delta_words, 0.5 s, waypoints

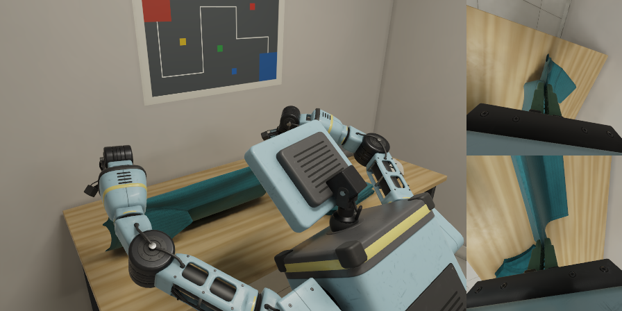R 162 543 1246, -20 93 30, -53 -36 77, 4. L -359 544 892, -21 93 30, -53 -36 76, 4. Base. Camera 779, -1 39 92, 100 2 0

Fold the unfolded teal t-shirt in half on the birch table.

R right 26 down 33 near 36 tipaway 2 tipleft 1 close 3 L right 26 down 33 near 37 tipaway 2 close 3
